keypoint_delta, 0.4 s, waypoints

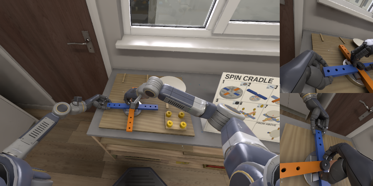R -44 536 365, 1 100 0, -80 1 60, 37, tips 15 21 125, 24 72 126, 6 72 125, -10 40 65, -21 39 59. L -185 555 374, 80 60 -2, -3 0 -100, 13, tips 16 -27 124, 16 -66 125, 6 -45 63, -10 -43 56, -22 -42 51. Base. Head 0 50. Camera 604, 0 76 65, 100 0 0

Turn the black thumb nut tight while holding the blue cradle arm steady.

R500500501506499539493499461t500501500i499500500m500500500r500500501l500500501 L500500500500500513499500487t503480494i503519494m500500500r500500500l501501500 B500500500
